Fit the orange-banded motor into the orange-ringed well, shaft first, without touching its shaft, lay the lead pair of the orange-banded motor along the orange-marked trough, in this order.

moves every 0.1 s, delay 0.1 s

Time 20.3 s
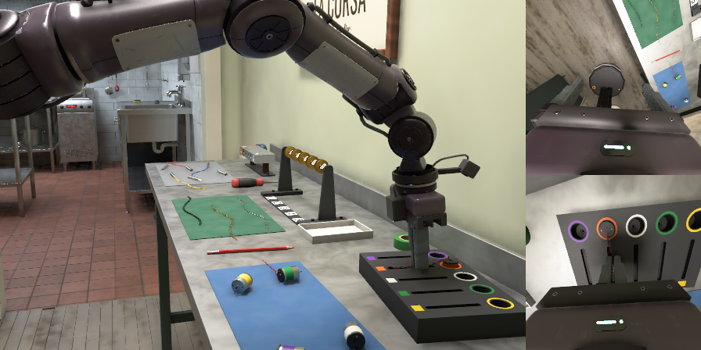C511 R565578448512599501513500401001e498480405 L422491514500600500594500467110e351433458

R498498499500500499500
R498498500501497495500
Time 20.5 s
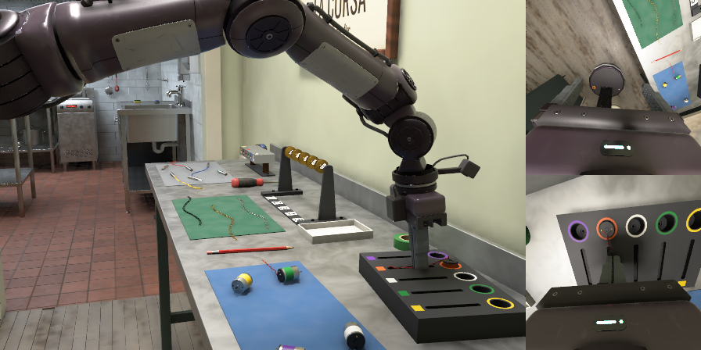C511 R565578448512599501513500401001e498480405 L422491514500600500594500467110e351433458

R498498501502495492500
R498497501501496492500
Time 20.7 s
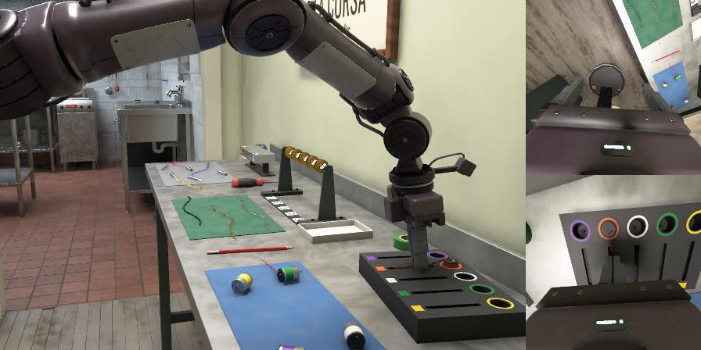C511 R565578449518598503517500401001e499479400 L422491514500600500594500467110e351433458

R498497502501497494500
R498498502501498496500
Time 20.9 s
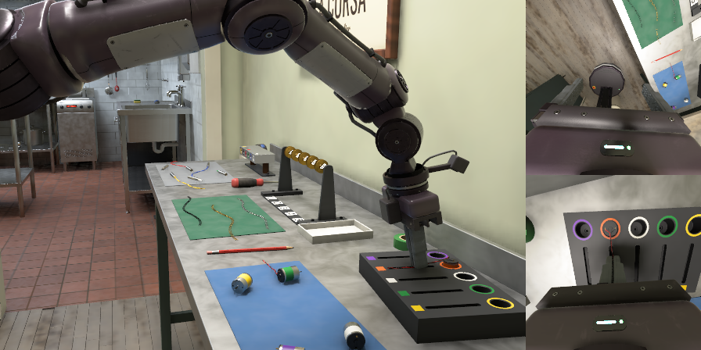C511 R565577449523597504519500402001e499479398 L422491514500600500594500467110e351433458

hold
hold
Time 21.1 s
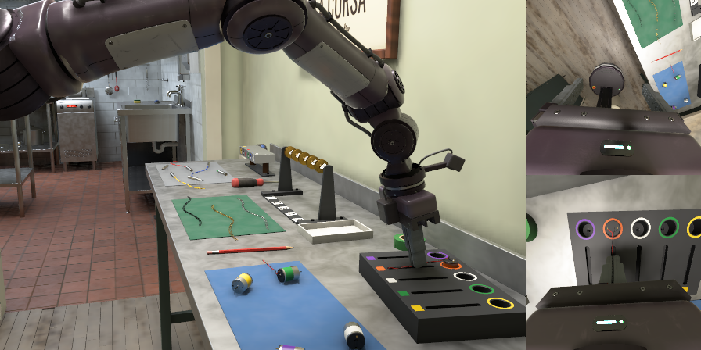C511 R565577450524597505520500402001e499479397 L422491514500600500594500467110e351433458

hold
hold
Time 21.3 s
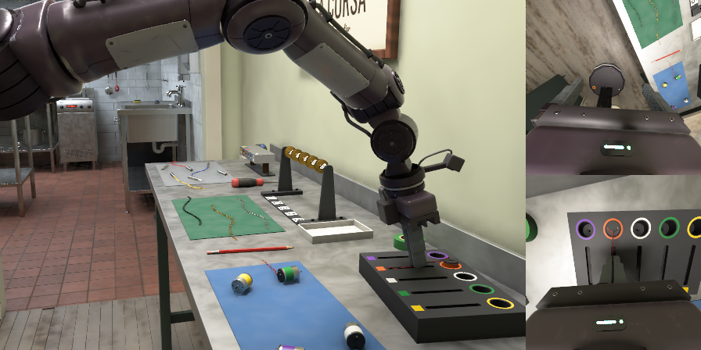C511 R565577450524597505520500402001e499479397 L422491514499600500594500467110e351433458

R500498499
R501498500
hold
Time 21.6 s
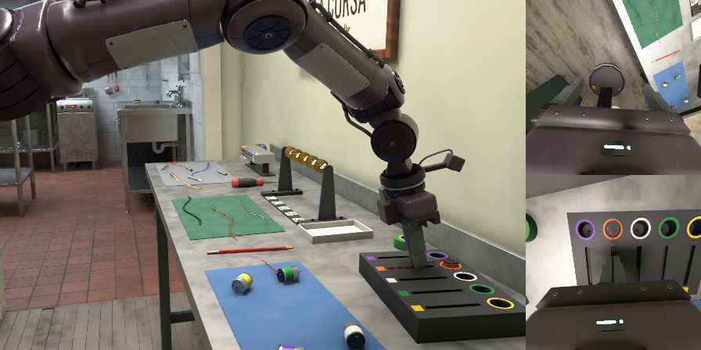C511 R565577450524597505520500402001e499479398 L422491514500600500594500467110e351433458

hold
hold
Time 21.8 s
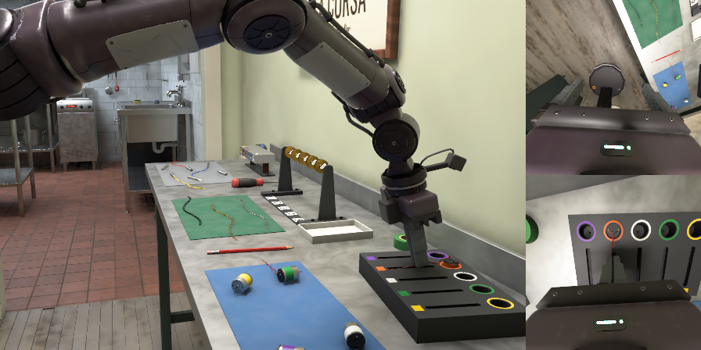C511 R565577450524597505520500402001e499479398 L422491514500600500594500467110e351433458

hold
R498499499500500500510
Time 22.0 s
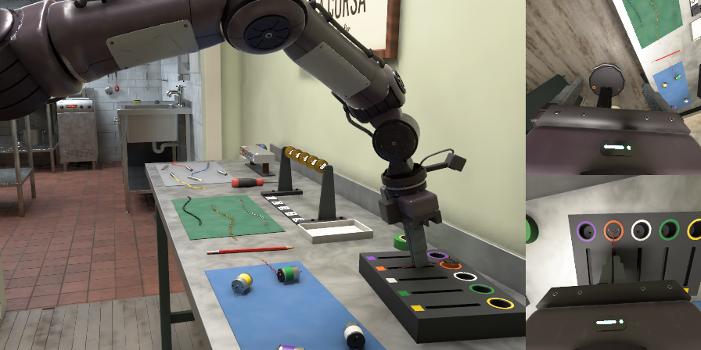C511 R565577450524597505520500402001e499479398 L422491514500600500594500467110e351433458

R498499499500500500508
hold
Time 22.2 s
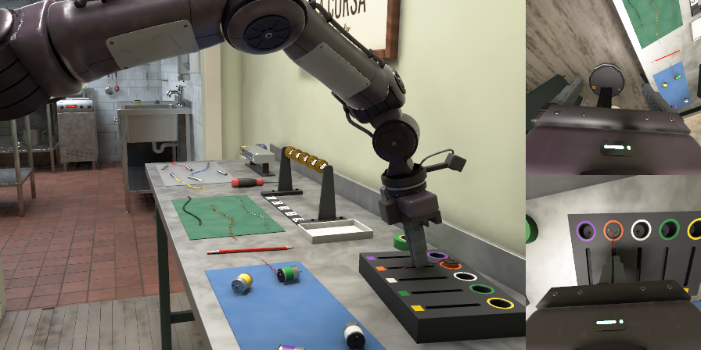C511 R565577450524597505520500402001e499479398 L422491514500600500594500467110e351433458

hold
hold
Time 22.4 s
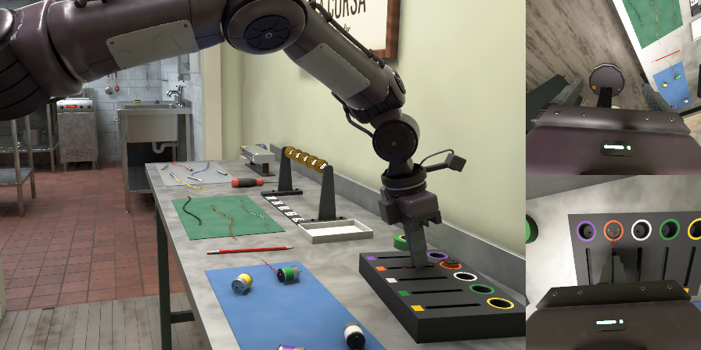C511 R565577450524597505520500402011e499479398 L422491514500600500594500467110e351433458

hold
R498494498500500500505
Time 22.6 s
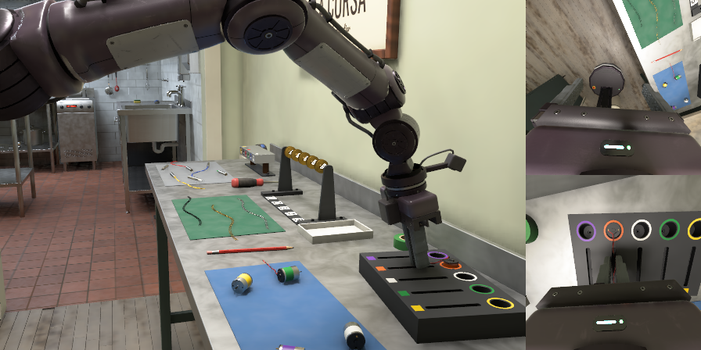C511 R565577450524597505520500402008e499479398 L422491514500600500594500467110e351433458

R498487498
R496479499500500500516
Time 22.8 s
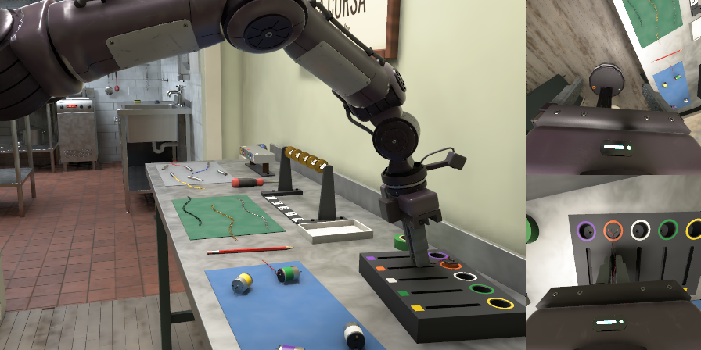C511 R565575450524597505520500402008e498479397 L422491514499600500594500467110e351433458

R491473498
R485468497500500500520
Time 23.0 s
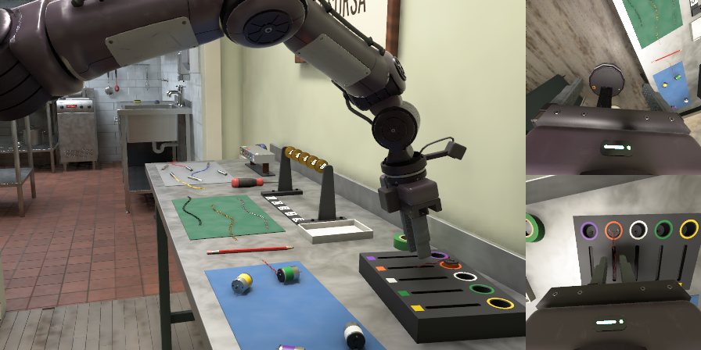C511 R564569450524597505520500402024e498477395 L422491514499600500594500467110e351433458

R479464496
R479467496500500500512
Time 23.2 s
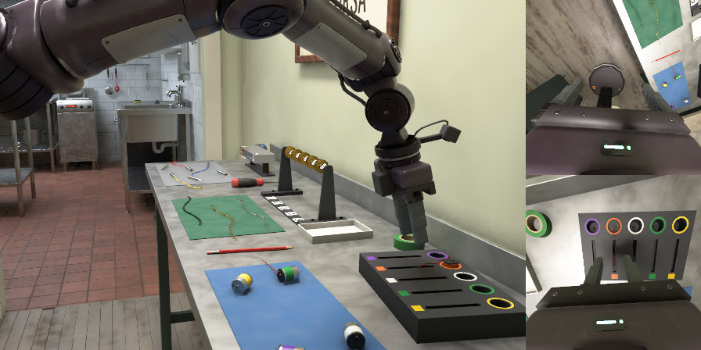C511 R560562449524597505520500402042e497475389 L422491514499600500594500467110e351433458

R484475497
R490485497
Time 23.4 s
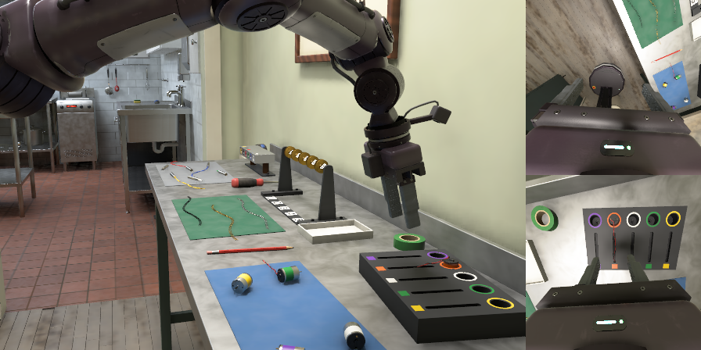C511 R556556449524597505520500402050e496474386 L422491514500600500594500467110e351433458

R495494498
hold
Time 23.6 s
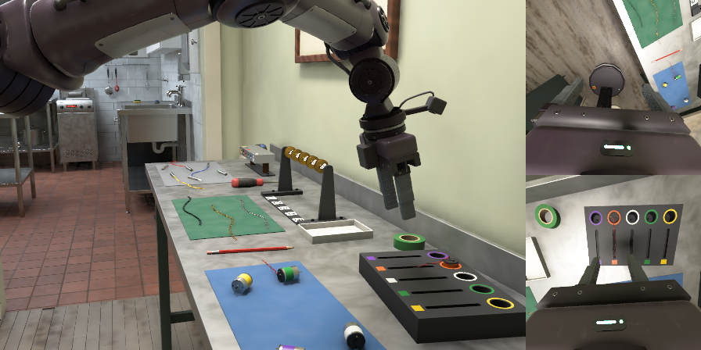C511 R555555449524597505520500402050e496474386 L422491514500600500594500467110e351433458

hold
hold
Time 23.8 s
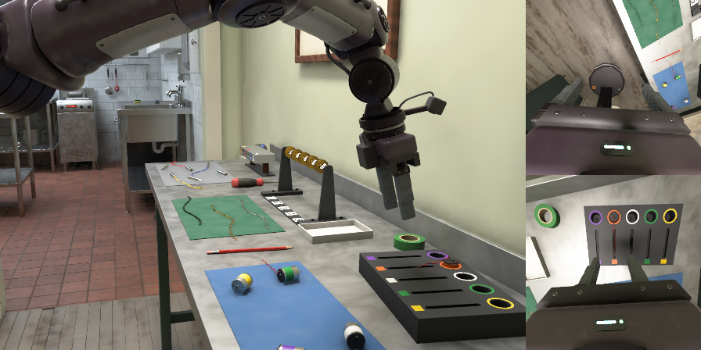C511 R555555449524597505520500402050e496474386 L422491514499600500594500467110e351433458

R502504499500500502492
R506510499499500504477
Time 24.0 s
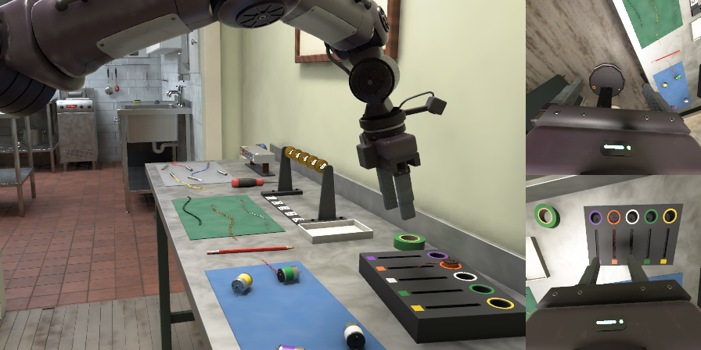C511 R556556449522597505520500402050e496474387 L422491514500600500594500467110e351433458

R510517500498501506500
R514521501499501508462
